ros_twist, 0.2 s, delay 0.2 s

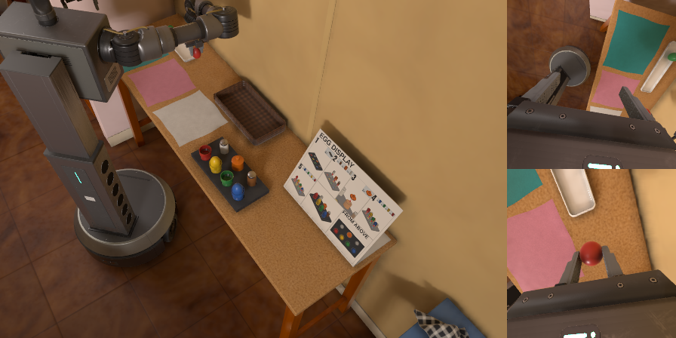R 516 -340 122, 17 12 -98, 60 -80 1, 38. L 400 106 350, 0 0 -100, 72 -70 0, 110. Camera -1042 -934 1486, 57 11 -82, 21 -98 1

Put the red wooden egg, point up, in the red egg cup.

right_twist: {linear: {x: -0.159, y: -0.154, z: 0.009}, angular: {x: 0.00, y: 0.00, z: 0.00}}
right_gripper: {position: 0.036}
left_twist: {linear: {x: 0.000, y: 0.000, z: 0.000}, angular: {x: 0.00, y: 0.00, z: 0.00}}
left_gripper: {position: 0.110}
